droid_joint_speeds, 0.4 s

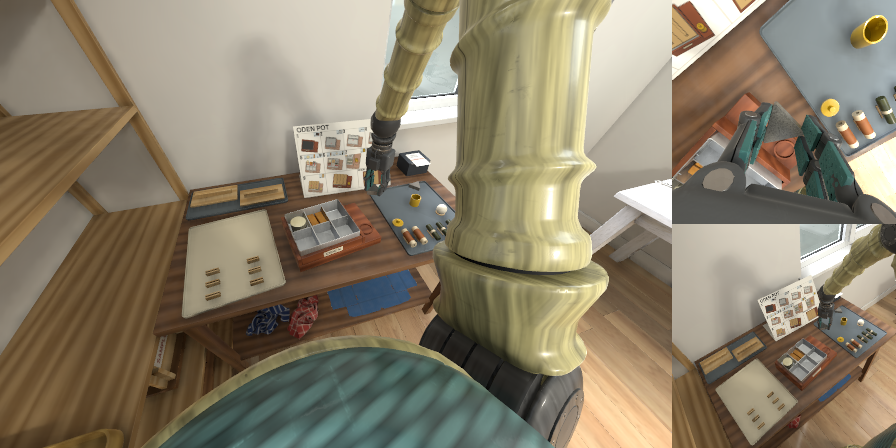R joints 150 15 -26 112 1 -34 39, 607 -533 156, 0 -1 -100, -94 -35 0, 42. Torso joints 581. Head -33 46. Camera 119 -47 651, 59 -38 -72, -54 -84 0

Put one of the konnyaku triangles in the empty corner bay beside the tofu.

[-0.09, -0.32, 0.13, 0.09, 0.40, 0.02, 0.64, 0.65, -0.001, 0.00, 0.00]
